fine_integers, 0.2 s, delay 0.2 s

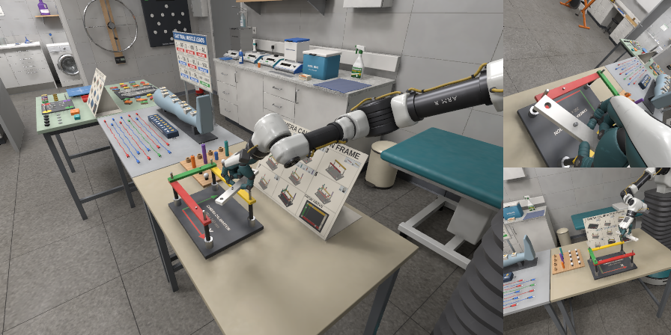R 393 -673 997, 0 1 -100, 37 -93 -1, 10, tips 18 29 107, 18 63 108, 7 45 63, -9 41 57, -21 38 54. Base. Camera 753 -111 1466, -51 -69 -52, -79 61 -4
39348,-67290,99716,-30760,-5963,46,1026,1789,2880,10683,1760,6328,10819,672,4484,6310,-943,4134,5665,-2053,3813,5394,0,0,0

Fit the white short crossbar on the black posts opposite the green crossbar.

39285,-67318,99776,-30768,-5966,51,0,1837,4014,10121,2002,5008,10142,673,4492,6313,-957,4148,5613,-2038,3883,5375,1910,347,-322
